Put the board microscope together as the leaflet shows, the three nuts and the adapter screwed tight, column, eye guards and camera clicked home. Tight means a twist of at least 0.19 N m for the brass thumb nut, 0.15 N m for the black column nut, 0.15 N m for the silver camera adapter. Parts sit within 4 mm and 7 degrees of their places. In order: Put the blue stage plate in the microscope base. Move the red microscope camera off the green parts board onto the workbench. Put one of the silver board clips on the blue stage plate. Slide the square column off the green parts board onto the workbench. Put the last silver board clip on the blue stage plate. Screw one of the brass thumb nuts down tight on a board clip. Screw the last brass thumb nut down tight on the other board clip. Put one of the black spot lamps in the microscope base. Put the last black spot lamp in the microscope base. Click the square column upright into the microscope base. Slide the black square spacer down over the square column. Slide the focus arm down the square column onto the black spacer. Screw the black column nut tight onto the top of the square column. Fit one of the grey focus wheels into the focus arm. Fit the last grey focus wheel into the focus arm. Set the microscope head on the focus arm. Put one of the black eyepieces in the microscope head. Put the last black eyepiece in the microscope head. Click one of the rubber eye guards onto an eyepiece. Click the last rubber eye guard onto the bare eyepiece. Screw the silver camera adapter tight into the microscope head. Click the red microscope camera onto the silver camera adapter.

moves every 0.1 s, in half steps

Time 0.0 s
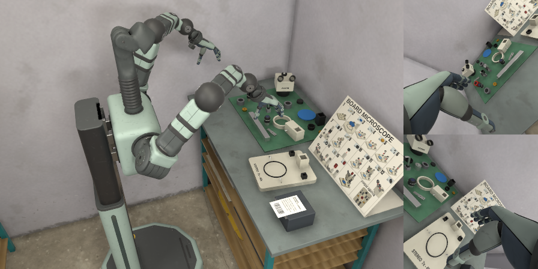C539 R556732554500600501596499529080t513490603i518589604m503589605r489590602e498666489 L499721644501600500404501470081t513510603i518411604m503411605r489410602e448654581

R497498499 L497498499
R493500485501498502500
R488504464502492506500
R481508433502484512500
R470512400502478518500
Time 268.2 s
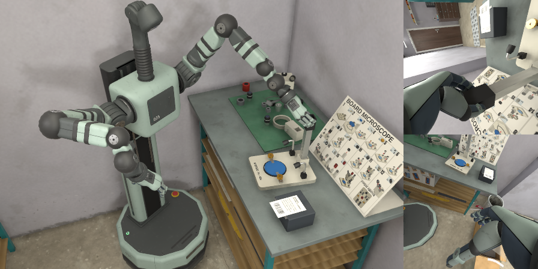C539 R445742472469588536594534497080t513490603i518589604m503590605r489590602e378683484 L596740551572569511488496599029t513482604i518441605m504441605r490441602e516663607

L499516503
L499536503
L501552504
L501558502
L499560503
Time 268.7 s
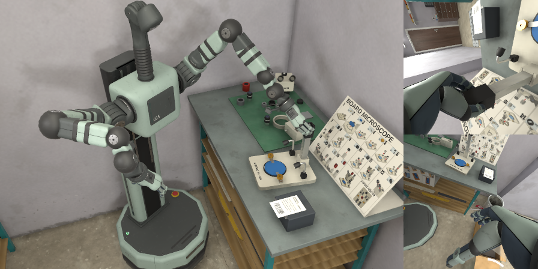C539 R445742472469588536594534497080t513490603i518589604m503590605r489590602e378683484 L596750551572569511488496599029t513482604i518441605m504441605r490441602e521667604

L499560503
L501562502
L499562503
L499560503
L501560502
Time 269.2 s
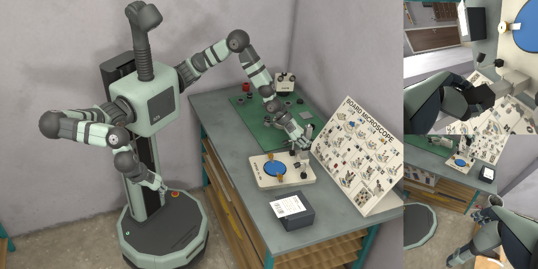C539 R445742472469588536594534497080t513490603i518589604m503590605r489590602e378683484 L596767551572569512488496599029t513482604i518441605m504441605r490441602e528676599

L499558503
L499552503
L499540503
L499526503
L499512503
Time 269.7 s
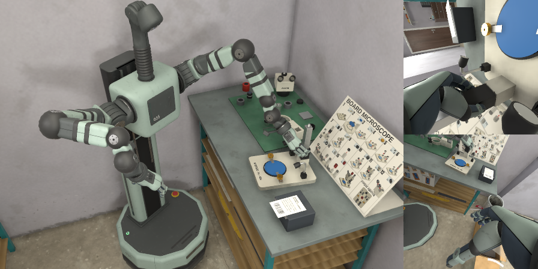C539 R445742472469588536594534497080t513490603i518589604m503590605r489590602e378683484 L596779551572569512488496599029t513482604i518441605m504441605r490441602e533684596

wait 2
Lt501469489
Lt501476493i499514496m500508497r500504499
L500500500t500492499i500505499m500503499r500501500
L499500498500500500500t500501500i501500500m500499500r500499500
Li501499500
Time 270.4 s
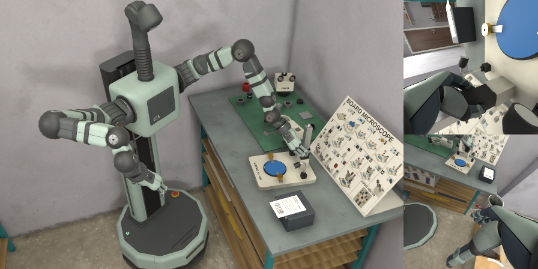C539 R445742472469588536594534497080t513490603i518589604m503590605r489590602e378683484 L596779550572568511488496599031t513485605i517441605m504441605r490441602e533684595

Li500498500m500499500r500498500
Lt500499500m500498500r500498500
Lt500501499i500497500m500497500r500497500
Lt500505499i500494500m500493500r500493500
L498496501t500508499i500491500m500492500r500491500
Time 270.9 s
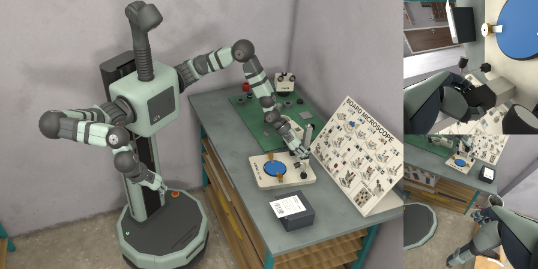C539 R445742472469588536594534497080t513490603i518589604m503590605r489590602e378683484 L596780550572569511488496599036t513487604i518438605m504438605r490438602e533684595

L488488502t500505500i500494500
L477478501t500502501e489482504
L474474498t500499501r500499500e487478504
L477476499e487482500
L487486500e491490499
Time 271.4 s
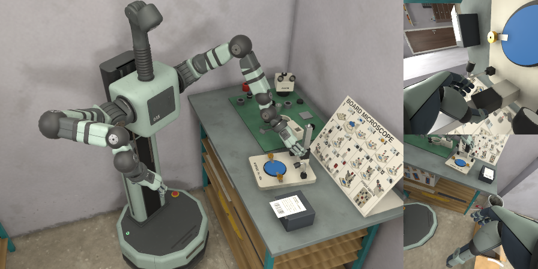C539 R445742472469588536594534497080t513490603i518589604m503590605r489590602e378683484 L591775549572568511488496599048t512491605i518431605m504431605r490430602e530679596

Lt500499500e497500499
hold
hold
L484494516500506500500t500502500i500498500m500498500r500498500
L466488532500514500500t500505500i500495500m500495500r500495500
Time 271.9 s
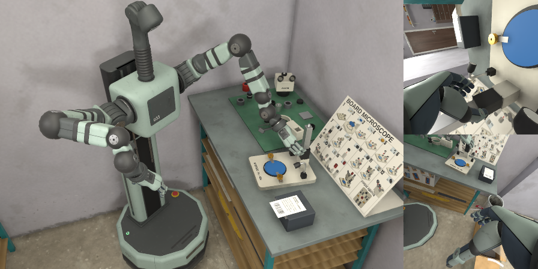C539 R446742472469588536594535497080t513490603i518589604m503590605r489590602e378683484 L591774549572568511489496599047t512491605i518431605m504431605r490430602e529678598

L446482553501524502500
L430480575502534506500e498470593
L428482597502546508500e503478627
L437486611502558508500
L463492619501568508500
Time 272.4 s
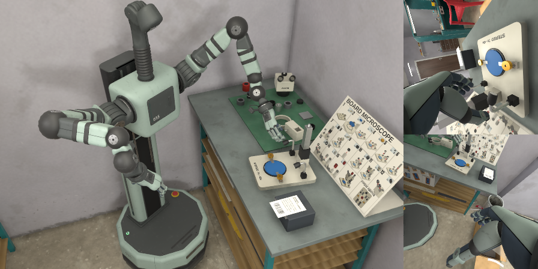C539 R445742472469588536594534497080t513490603i518589604m503590605r489590602e378683484 L573770571568572486526494596057t512495605i518426605m504426605r490425602e528671625

L493496622499572511500
L532502612501570510500
L563508598502564508500
L578524578502554508500
L578538561502542506500e547624548
